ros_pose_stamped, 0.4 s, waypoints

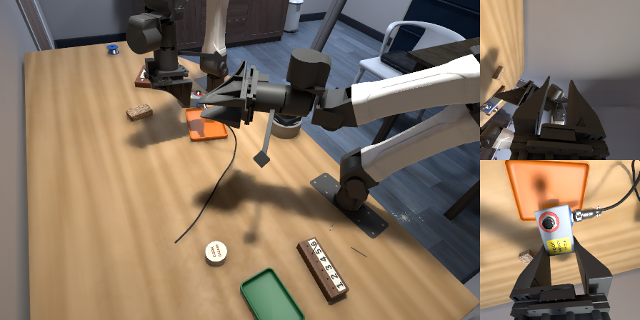R 256 -156 104, 9 13 -99, 15 98 14, 44. L 328 72 235, 74 -67 -1, 19 20 96, 36. Camera 558 449 542, -47 -53 -70, -80 59 8
right_pose: {position: {x: 0.2564, y: -0.1561, z: 0.1042}, orientation: {x: 0.080, y: 0.994, z: 0.067, w: 0.042}}
right_gripper: {position: 0.0444}
left_pose: {position: {x: 0.3278, y: 0.0724, z: 0.2349}, orientation: {x: 0.603, y: 0.375, z: 0.195, w: 0.676}}
left_gripper: {position: 0.0360}

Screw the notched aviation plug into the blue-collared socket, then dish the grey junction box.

right_pose: {position: {x: 0.2149, y: -0.1772, z: 0.0786}, orientation: {x: 0.195, y: 0.978, z: 0.009, w: -0.069}}
right_gripper: {position: 0.0344}
left_pose: {position: {x: 0.3276, y: 0.0728, z: 0.2355}, orientation: {x: 0.603, y: 0.375, z: 0.195, w: 0.677}}
